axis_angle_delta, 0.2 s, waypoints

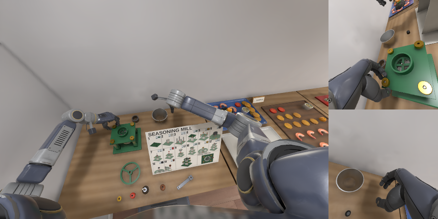R 523 -139 223, 0 0 -100, 93 -37 0, 32, tips 15 23 124, 24 70 125, 6 70 126, -10 40 66, -21 39 60. L 510 253 135, 0 0 -100, -56 83 0, 30, tips 15 -24 125, 23 -70 125, 6 -69 125, -10 -41 64, -22 -39 58. Base. Camera 108 -12 762, 61 -10 -79, -17 -99 0

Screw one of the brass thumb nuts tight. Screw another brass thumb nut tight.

right position: 0.0 0.0 0.0; rotation: -0.73 -0.68 0.08 0.2; gripper: 3.1; thumb: -0.1 0.0 0.0; index: 0.0 0.0 0.0; middle: 0.0 0.0 0.0; ring: 0.0 0.0 0.0; little: 0.0 0.0 0.0
left position: 0.1 -0.1 0.1; rotation: 0.00 -0.02 1.00 38.7; gripper: 3.1; thumb: 0.0 0.0 0.0; index: 0.0 0.0 0.0; middle: 0.0 0.1 0.0; ring: 0.0 0.0 0.2; little: 0.0 0.0 0.0
base: -0.1 0.1 0.0
